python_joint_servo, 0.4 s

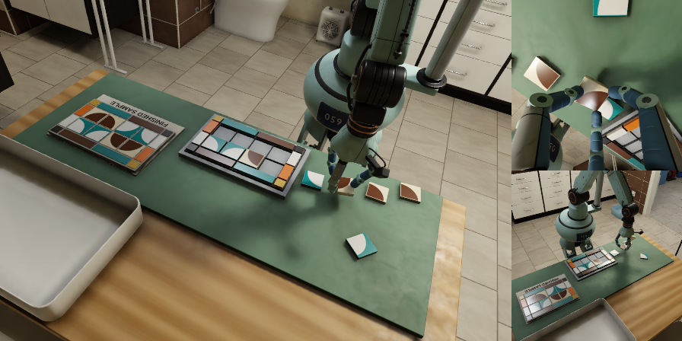R joints -10 20 112 -3 39 85, 426 79 920, 0 -1 -100, 30 -95 1, 43, tips 0 -31 147, 25 14 147, -26 15 147. Torso joints 260. Base. Camera 1034 91 1516, -65 -23 -72, -42 90 9
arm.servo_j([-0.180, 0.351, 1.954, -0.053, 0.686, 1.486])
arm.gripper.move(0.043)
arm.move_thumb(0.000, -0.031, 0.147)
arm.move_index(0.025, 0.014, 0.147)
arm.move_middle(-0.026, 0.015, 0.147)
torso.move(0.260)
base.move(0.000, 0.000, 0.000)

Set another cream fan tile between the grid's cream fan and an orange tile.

arm.servo_j([-0.034, 0.310, 1.988, -0.052, 0.661, 1.466])
arm.gripper.move(0.029)
arm.move_thumb(0.000, -0.016, 0.142)
arm.move_index(0.008, 0.004, 0.139)
arm.move_middle(-0.010, 0.006, 0.140)
